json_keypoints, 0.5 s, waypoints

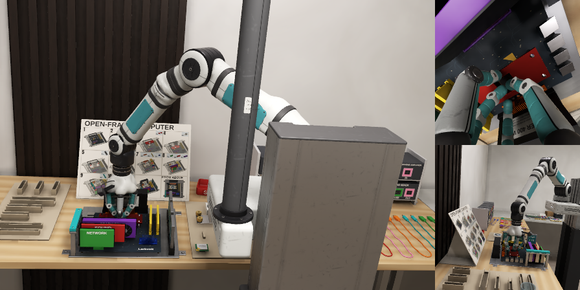R 463 458 45, 0 0 -100, 100 1 0, 52, tips 0 -29 148, 8 -3 147, 21 30 148, -21 30 148, -8 -2 147. Base. Camera -950 377 805, 93 -15 -33, -12 -99 9
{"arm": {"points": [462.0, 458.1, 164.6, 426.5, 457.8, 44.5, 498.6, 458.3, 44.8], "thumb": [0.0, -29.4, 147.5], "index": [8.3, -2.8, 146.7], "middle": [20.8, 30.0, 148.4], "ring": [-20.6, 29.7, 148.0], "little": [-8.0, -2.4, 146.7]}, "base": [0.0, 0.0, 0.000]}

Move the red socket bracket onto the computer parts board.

{"arm": {"points": [460.9, 449.2, 239.4, 432.7, 448.9, 119.2, 490.0, 449.2, 119.5], "thumb": [0.0, -14.6, 140.7], "index": [8.2, -2.8, 147.0], "middle": [17.0, 18.4, 144.6], "ring": [-18.4, 17.3, 144.2], "little": [-7.9, -2.2, 146.7]}, "base": [0.2, 0.0, 0.000]}
